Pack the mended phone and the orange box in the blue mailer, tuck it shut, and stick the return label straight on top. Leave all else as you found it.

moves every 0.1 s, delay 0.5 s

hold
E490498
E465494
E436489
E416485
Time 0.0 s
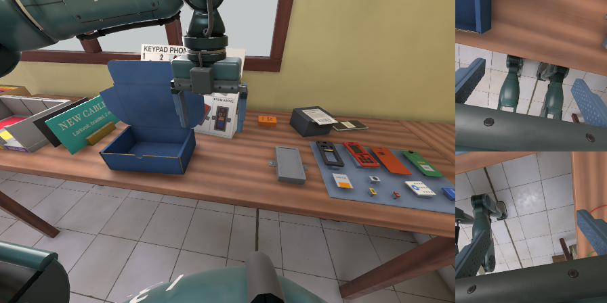C539 R640522267501600501599500484110e567480272 L495545323500600499599500484110e424502304 E510540

E418485
E441489
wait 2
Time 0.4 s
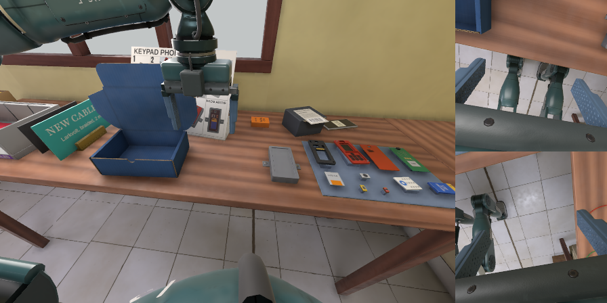C538 R635523282500600501600500496110e561481279 L484546321500600499600500496110e415503294 E503539

hold
hold
hold
hold
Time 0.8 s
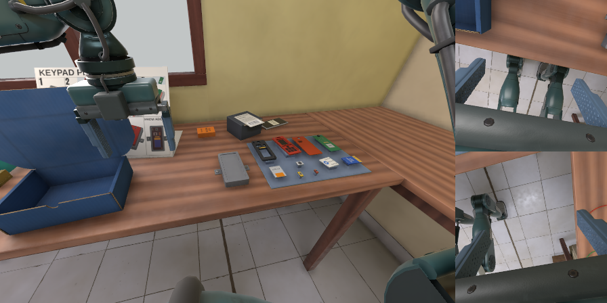C535 R614524316500600501597500524110e544482292 L458547311500600499597500524110e400504265 E487536

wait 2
R501501499499501500500
R503501497498502499500
R505502495498504499500
R507502493497505499500
R509502491495507498500
R510503489494508497500e504509511
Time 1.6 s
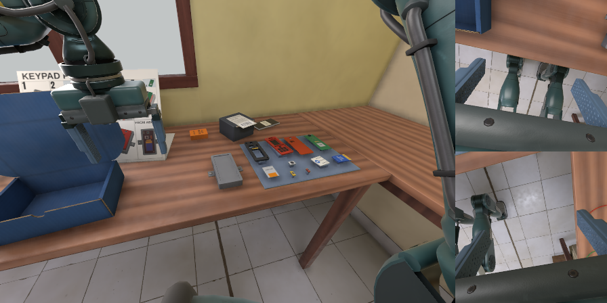C535 R612524317500600500597500525110e543482293 L457547310500600499597500525110e399504264 E486535

R511503486494509497500e504511513
R512502484493511496500e505512514
R513501482492512495500e506513514
R514501481490513495500e508514515
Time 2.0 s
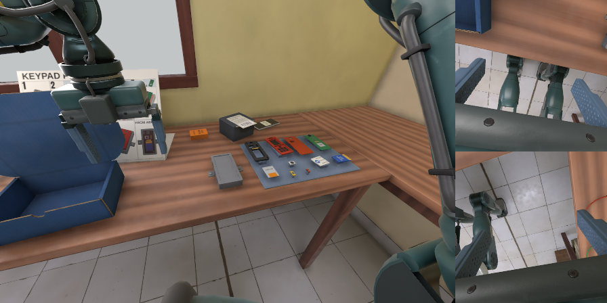C535 R615525315502600495598499518110e544484295 L457547310500600499597500525110e399504264 E486535

R514500479489515494500e509516516
R513497476489516493500e509518516
R512495475489517492500e509520516
R511492474487518490500e510522517
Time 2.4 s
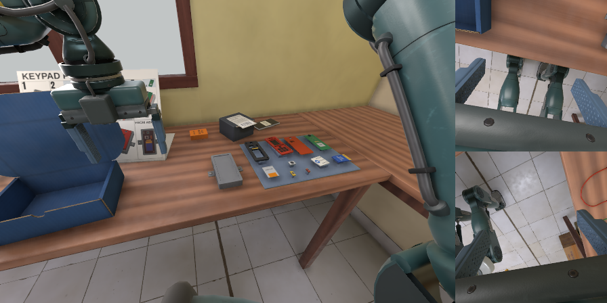C535 R621526308506599485600494503110e546489301 L457547310500600499597500525110e399504264 E486535

R509490473486519489500e511524517
R507486472485520487500e512527517
R504483473485521486500e513529516
R500479475484522484500e514531515
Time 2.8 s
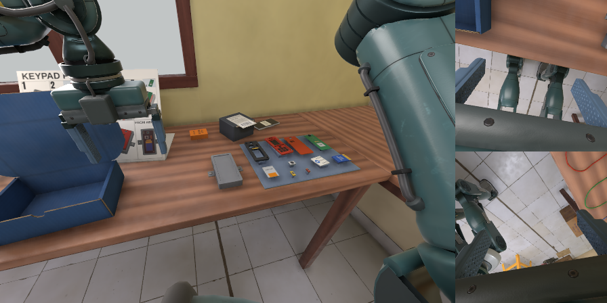C535 R626525298510594467597483481110e550496308 L457547310500600499597500526110e399504264 E486535

R496475477483522482500e514533514
R492472480482522480500e517536513
R487469483481522479500e520538511
R482465488479522478500e522538508
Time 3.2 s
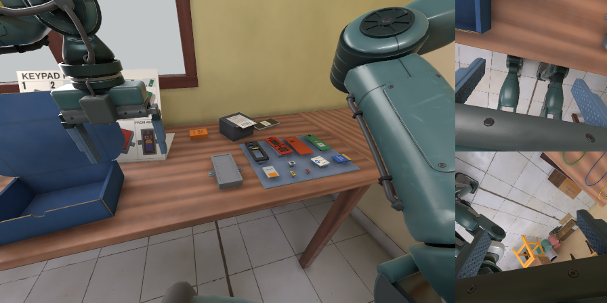C535 R630520286514582445582459460110e555507315 L457547310500600499597500525110e399504264 E486535

R477461494476521478500e526539505
R473458501473520481500e531538501
R470455509470520487500e540538495
R471456516470521495500e544531490
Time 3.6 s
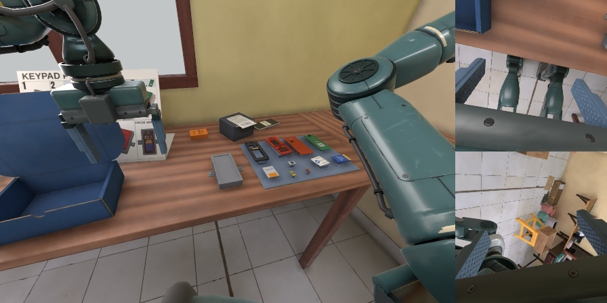C535 R627508277512561422550428452110e562522320 L457547310500600499597500525110e399504264 E486535

R474461522473522505500e544522486
R478465525478524513500e544513483
R481472527484526517500e541509481
R483478528490528519500e538506479
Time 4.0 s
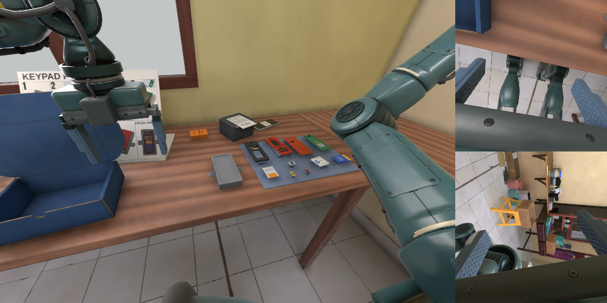C535 R616489277498524403514404476110e576538321 L457547310500600499597500526110e399504264 E486535

R485482528494530518500e535504478
R487488530498531516500e532502478
R488493533502532514500e531499477
R489498534506534511500e529499475
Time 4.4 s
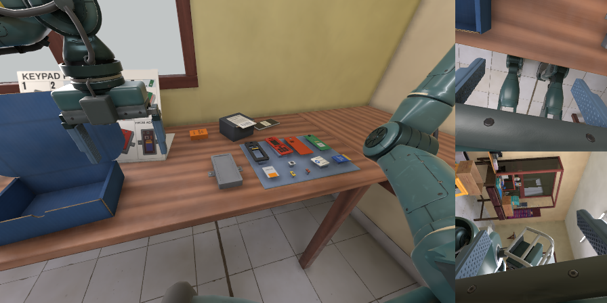C535 R605474287464488407524403504110e594545314 L457547310500600499597500526110e399504264 E486535

R492503535509534508500e527497475
R495508537511534505500e526496474
R498514538513534501500e524497473
R503518537515533497500e522495472
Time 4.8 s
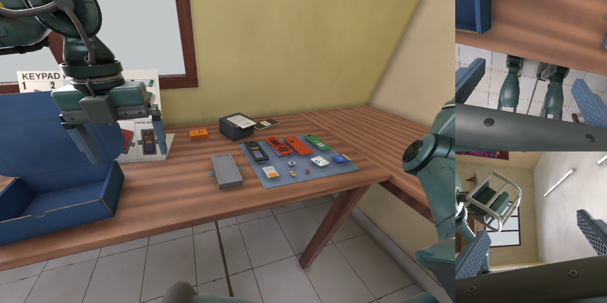C535 R599469301433471432547412491110e608546305 L457547310500600499597500526110e399504264 E486535

R509521537517533494500e521494470
R514525537518533491500e520494469
R520529538518532487500e519493468
R526531540517533484500e517489465
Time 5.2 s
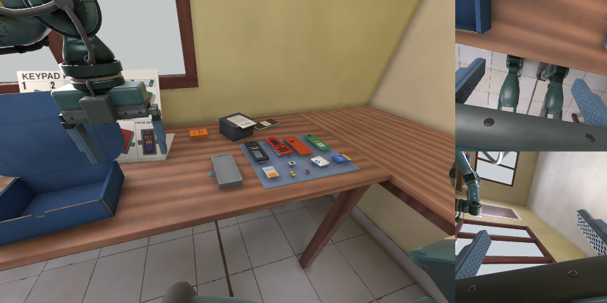C535 R596472317409472468540420455110e619545294 L457547310500600499597500526110e399504264 E486535

R530528545514535484500e515489463
R525517547508533491500
R513503545501527502500
R502491541496520513500e503496488
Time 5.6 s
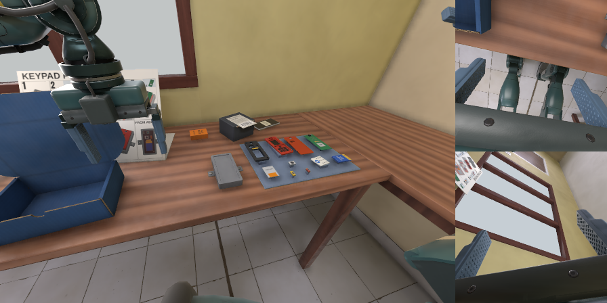C535 R601483333401487510502433426110e627542281 L457547310500600499597500525110e399504264 E486535

R496485537494515521500e502500497
R493484534493511526500e501501499
R492484530491508530500e501500499
R493486529490506533500e501500500
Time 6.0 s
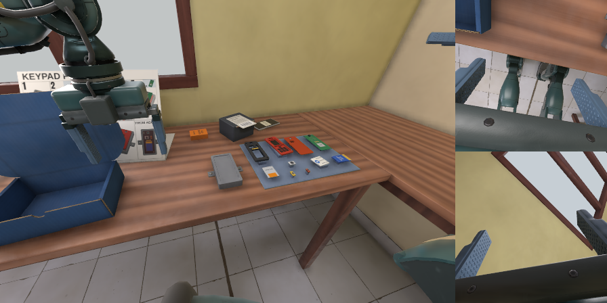C535 R611490352415495553458444428110e633538268 L457547310500600499597500526110e399504264 E486535

R495489526489504536500e501501501
R496491524487501541500
R497495521485498543500
R498500519484495542500
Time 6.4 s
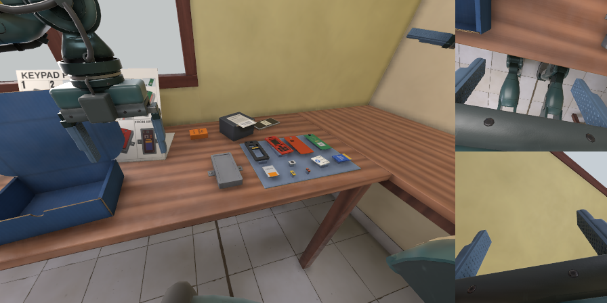C535 R609484367431476568470423443110e633537267 L457547310500600499597500525110e399504264 E486535

R500503515486494537500
R501507514487493533500
R501512514486493531500
R500517514485493530500
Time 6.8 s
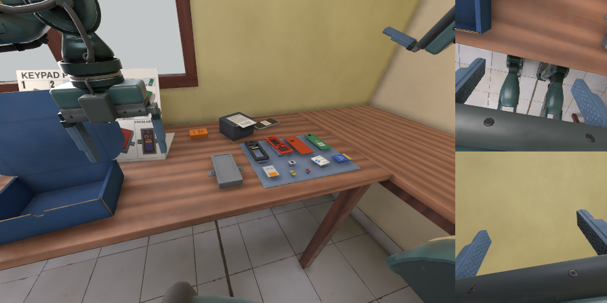C535 R607480377452457577520410461110e633538268 L457547310500600499597500525110e399504264 E486535

R499521513484494529500
R499525513483494528500
R498528512483494527500
R497531511483495526500
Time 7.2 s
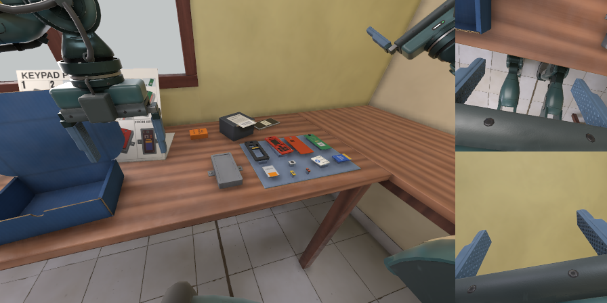C535 R607484384468454583566427485110e632540270 L457547310500600499597500525110e399504264 E486535

R495533509482495525500e501498498
R493535508481495525500e501497498
R492536505480495524500e501497498
R491537503480495523500e501498498
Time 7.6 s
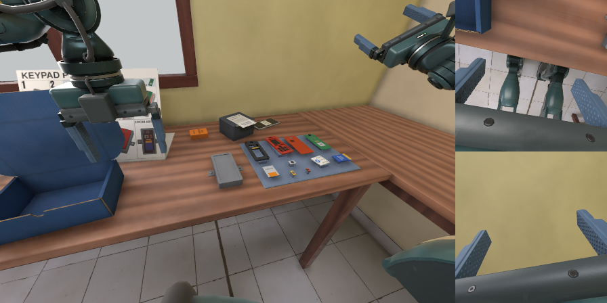C535 R606494389477464590591460508110e632540270 L457547310500600499597500525110e399504264 E486535

R490537502480495523500e500499499
R491533501480496522500e500502501
R491528499481497521500e500499500
R491524498483498519500e500502501
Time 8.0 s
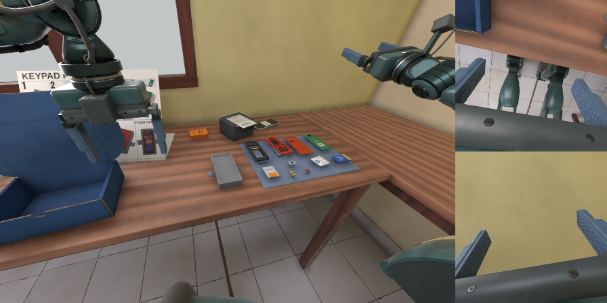C535 R603509393479483596598500521110e632540270 L457547310500600499597500525110e399504264 E486535

R492520498484499517500e499505503
R493518499485499516500e499508505
R494513498487500515500
R495512498488500514500
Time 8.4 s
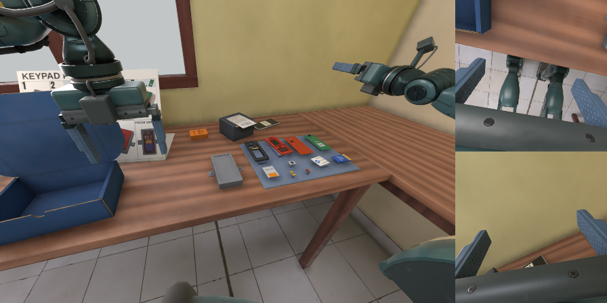C535 R599524393475505597590538521110e632540269 L457547310500600499597500525110e399504264 E486535

R496510498488501513500
R496509499489502512500e498442492 Le499500500
R496507499490502511500e501475498
R499506498489503513500
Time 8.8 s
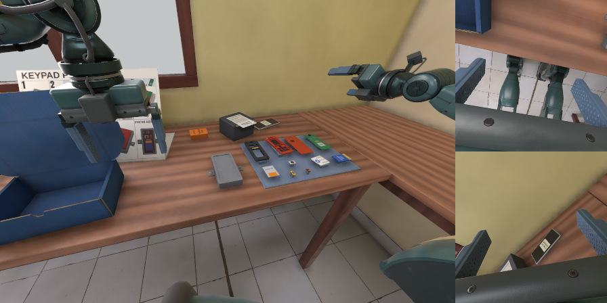C535 R596531392471520593578562511110e632541271 L457547310500600499597500526110e399504264 E486535

R502509496486504516500
R505509495485506517500e496428486
R507509495484507518500
R509508494484508518500e494427485
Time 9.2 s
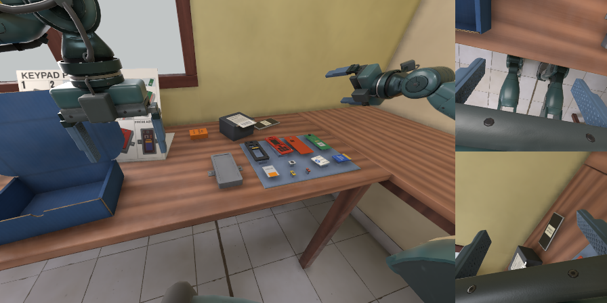C535 R593534392467527591569572504110e631541273 L457547310500600499597500525110e399504264 E486535

R512507494485508517500e494429485
R513505493487508515500e502491494 Le500499500
R513507493491507512500e494441484
R505509498495503505500e492444488
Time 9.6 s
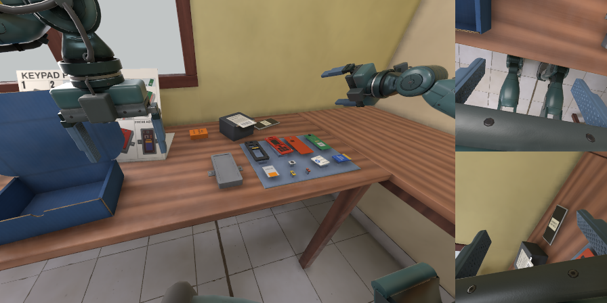C535 R590535393465531588564577499110e630538274 L457547310500600499597500525110e399504264 E486535

Re491436491
R500500499e492440489
Re492443489
Re492443489
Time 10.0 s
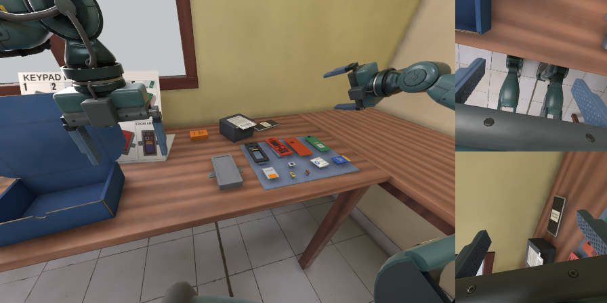C535 R593537391466538586550585482110e631535273 L457547310500600499597500526110e399504264 E486535

Re492443489
Re492443489
Re492443489
Re492443489
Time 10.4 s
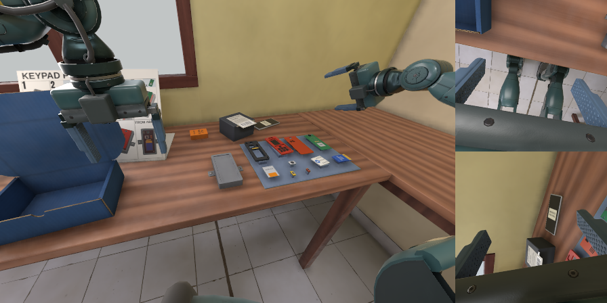C535 R592537391466539585550584482110e630533273 L457547310500600499597500525110e399504264 E486535

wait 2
L500499499
L501495496
L503489490
L506486478
L508485467
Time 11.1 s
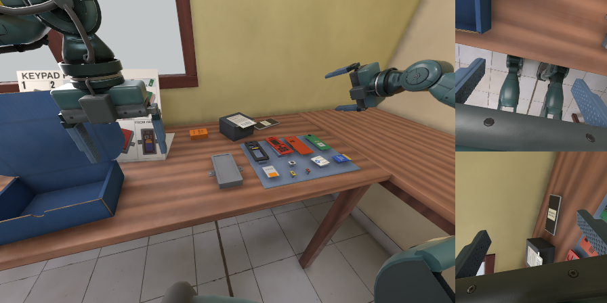C535 R593537391466539586549585481110e631534273 L457547310500600499597500525110e399504264 E486535

L510489459
L511493457e495490484
L509497466e497491487
L506498477e498494491
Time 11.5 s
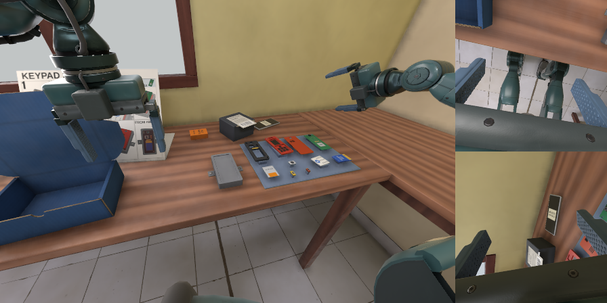C535 R593537391466539586549585481110e631534273 L458543305500600499597500525110e399502262 E486535

L503500489
L501500497
L500500500
hold
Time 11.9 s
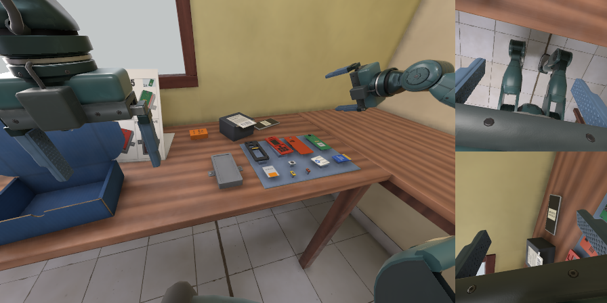C535 R593537391466539586549585481110e631534273 L462540289500600500597500526110e397498256 E486535

B500500501
B504500509
B510500523
B516500540
B521500554
B526500564
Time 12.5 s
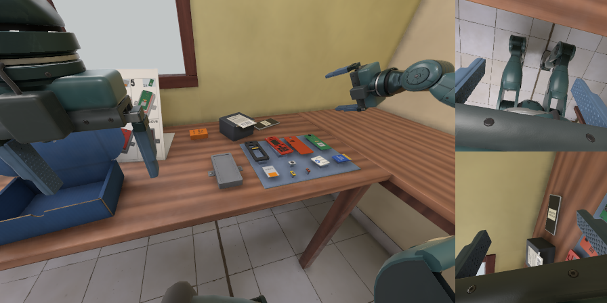C535 R593537391466539586549585481110e631534273 L463539286500600499597500526110e396498254 E486535

B528501568
B528501569
B526501564
B522500556
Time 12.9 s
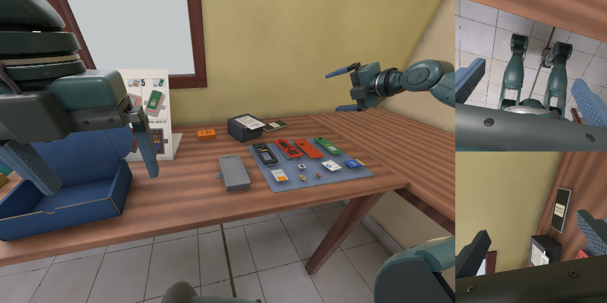C535 R593537391466539586549585481110e629534277 L463539286500600499597500526110e395498253 E486535

B517500544
B511500528
B505500512
hold
